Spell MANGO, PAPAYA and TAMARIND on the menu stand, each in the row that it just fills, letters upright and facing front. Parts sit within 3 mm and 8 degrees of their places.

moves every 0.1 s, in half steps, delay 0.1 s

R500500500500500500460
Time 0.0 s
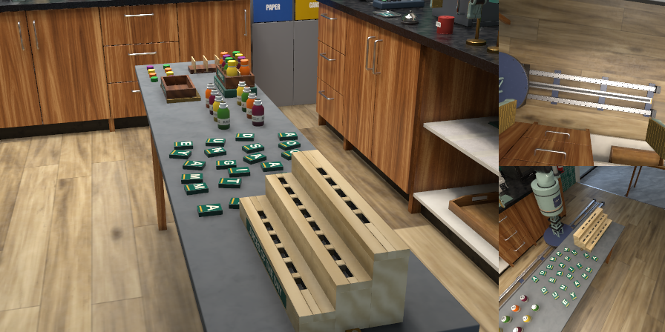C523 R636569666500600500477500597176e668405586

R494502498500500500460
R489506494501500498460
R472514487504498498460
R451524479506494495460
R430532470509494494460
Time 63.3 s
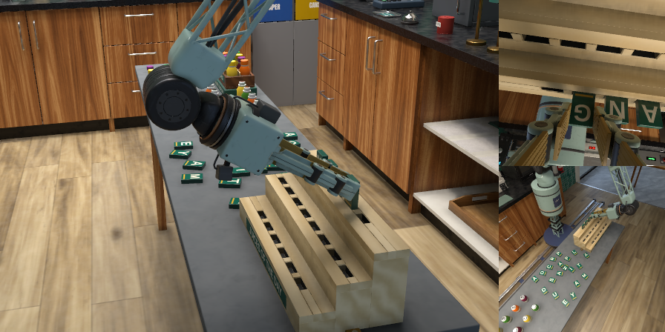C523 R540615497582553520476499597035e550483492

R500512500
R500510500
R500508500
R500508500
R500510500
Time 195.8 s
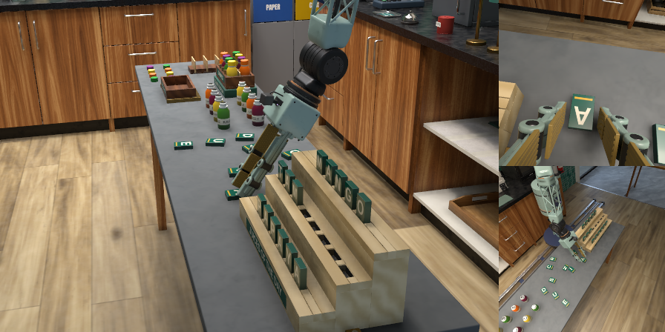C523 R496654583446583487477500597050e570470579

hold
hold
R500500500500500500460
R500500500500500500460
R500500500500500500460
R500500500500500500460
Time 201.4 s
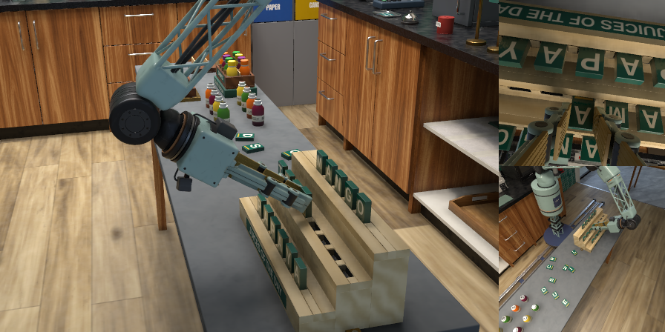C523 R520628513581556520476500597034e541504503

R500510500
R500510500
R500508500
hold
R500504500
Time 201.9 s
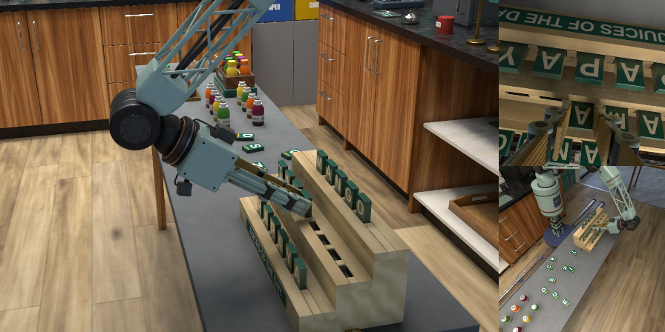C523 R520630513581555520476500597034e541506503

hold
R500500500500500500500
hold
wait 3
R500500500500500500510
R500500500500500500505
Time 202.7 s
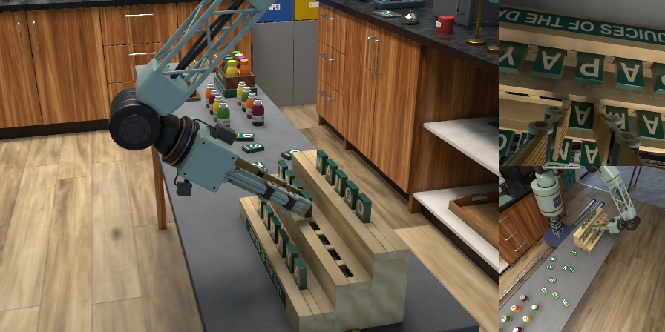C523 R520630513581555520476500597034e541506503

hold
hold
R496500499
R490498497
R475488496502500501500
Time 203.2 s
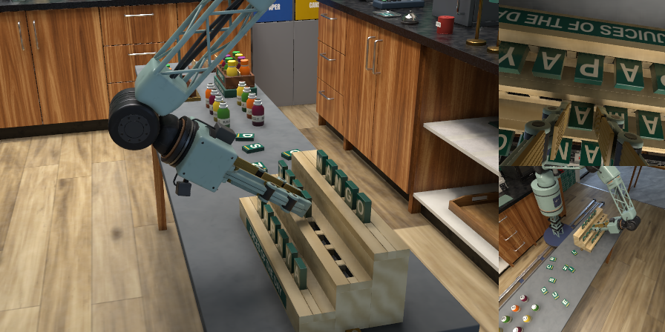C523 R520630513581555520476500597040e541506503

R458474496
R460460510506494509500
R482452541512488517500
R503446562516484525500
R511454573517480528500
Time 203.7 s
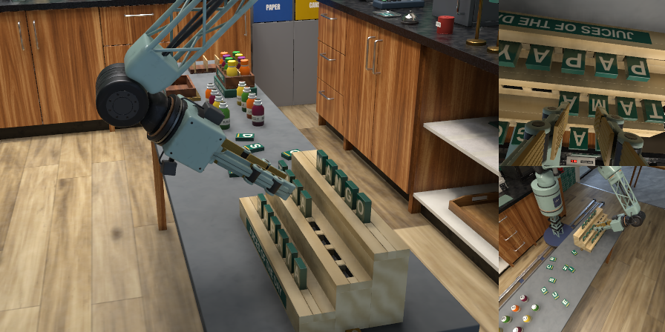C523 R513620520573562529471489595040e544494503

R513458572515476526500
R515460574514476528500
R515466576511474528500
R519468579510472527500
R517476580505472526500
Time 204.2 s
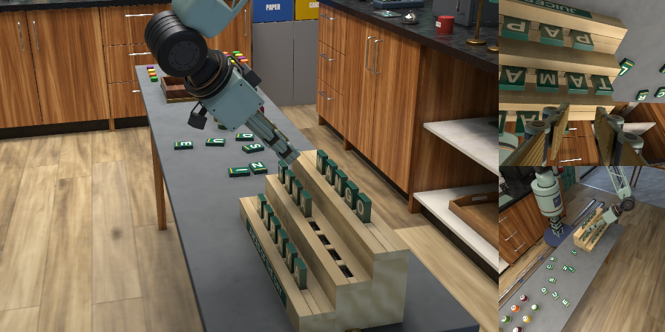C523 R517611539550572548457472586040e555469504

R519482582502472527500
R521490586498474526500
R521498586494474525500
R523506587489476524500
R525512586485480526500
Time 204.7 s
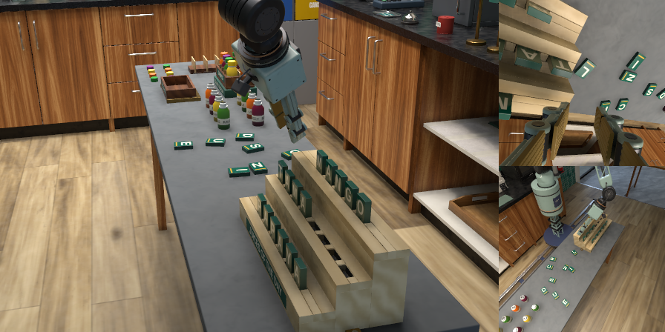C523 R522609564517582555445461574040e574442517

R524518588481482526500
R525524586478484523500
R525528584475488524500
R526534579473492522500
R524534575473494520500
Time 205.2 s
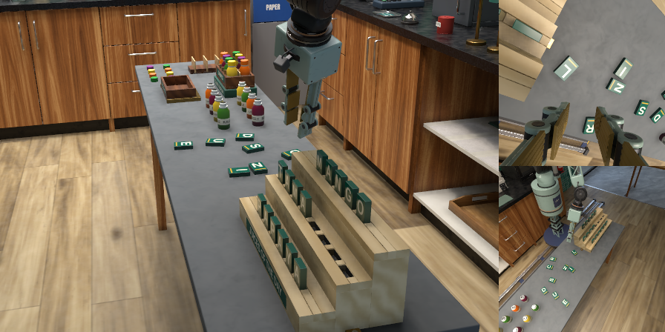C523 R528616585493591540444463574040e584433537

R522536571473496520500
R521538568471498518500
R523540567470498520500
R520540567470498520500
R521542566468498519500
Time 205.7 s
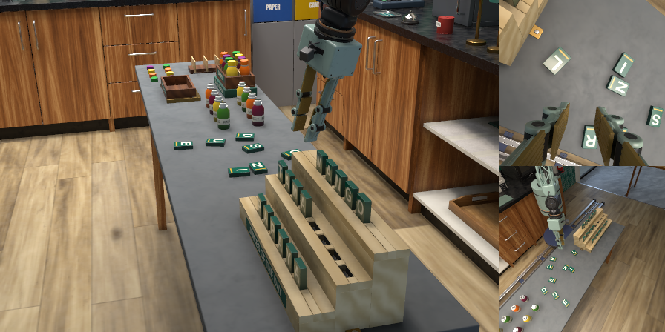C523 R534626603476596515447474581040e593435567

R518542566470498517500
R521546566468498519500
R521546566468498519500
R519544564468498519500
R517542558472498517500
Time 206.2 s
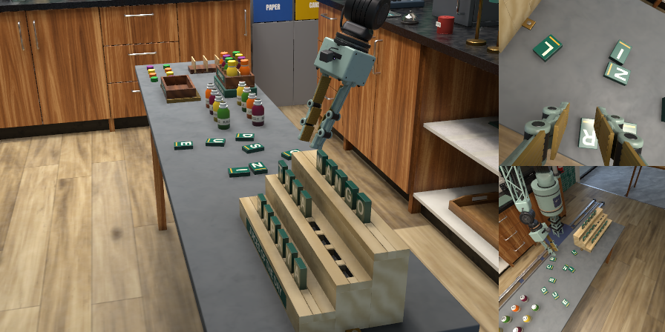C523 R540639622460590484448492585040e603452607

R515536546476496515500
R511528536483496512500
R508518523490498507500
R503510512495500504500
hold
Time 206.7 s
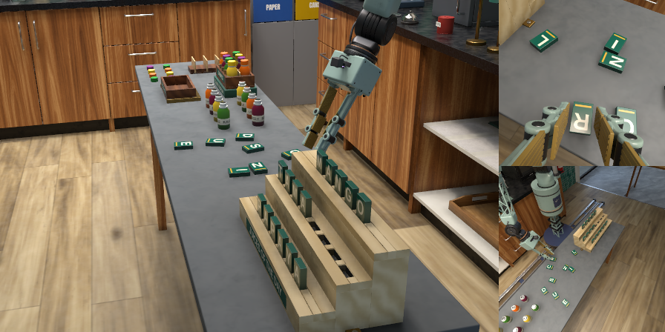C523 R543646630454583469446501584040e609465624

hold
hold
hold
R500504500502500501510
R500510500
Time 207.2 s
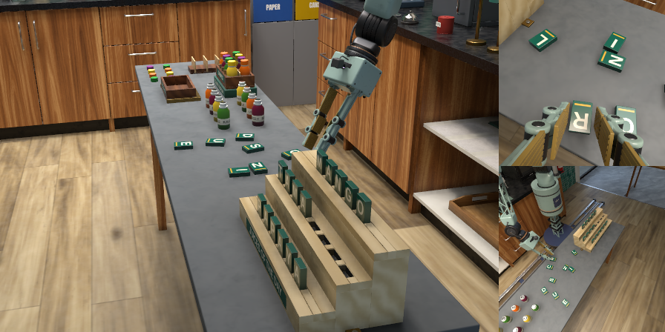C523 R543646630453583470446500584040e609465624

R500520500
R499526502
R499526502
R500524500500502500500
R500516500
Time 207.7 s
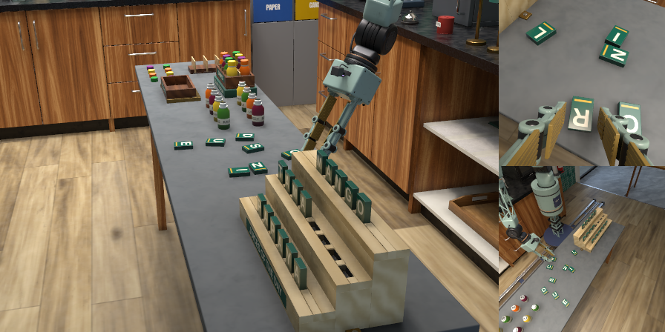C523 R543653630453583470446500584050e607471626

R500508500
R502502501500500500500
hold
R500500500
hold
R500500500500500500460
R500500500500500500460
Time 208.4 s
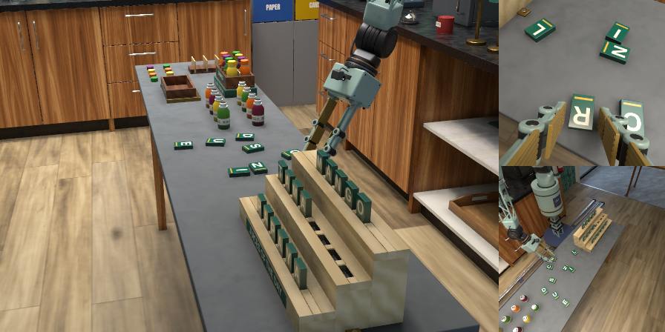C523 R543654630453583470446500584050e607472626

R500500500500500500460
R500500500500500500460
R500500500500500500464
hold
hold
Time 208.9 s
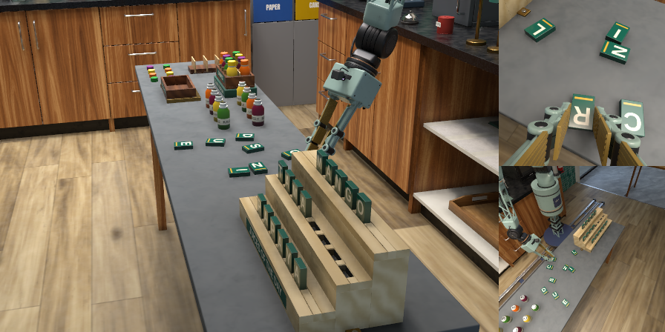C523 R543654630453583470446500584034e607472626

R500492500
R500480497
R496458489504500498500
R488442479509500494500
R478434456516502489500
R467434438522502487500
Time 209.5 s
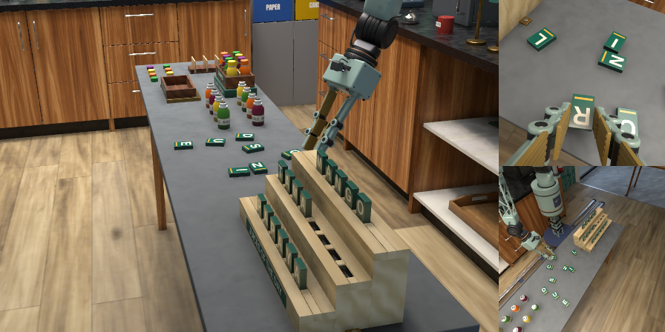C523 R541644627454585474447497585034e606458616

R462440424528502486500
R461444421528500486500
R461450421528500486500
R463454423528498486500
R463458423528498486500
